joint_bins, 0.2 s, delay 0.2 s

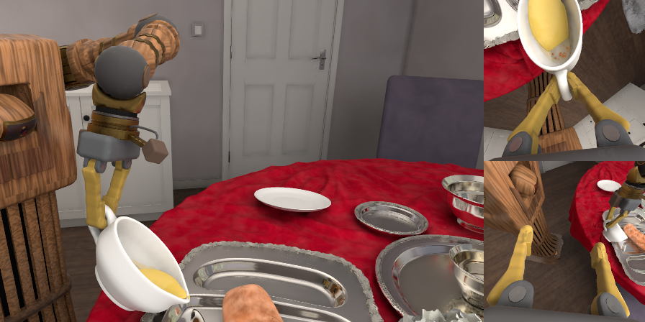R joints 163 67 28 104 -13 -82 113, 356 -271 359, -16 80 -58, 98 6 -20, 100. L joints 108 5 71 70 -59 -67 -106, 517 -64 179, -1 -27 -96, 28 -93 26, 3. Torso joints 321. Camera 936 -365 438, -49 81 -33, 85 53 3

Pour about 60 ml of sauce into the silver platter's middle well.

128 128 128 128 128 128 128 255 125 127 130 118 133 121 120 1 128
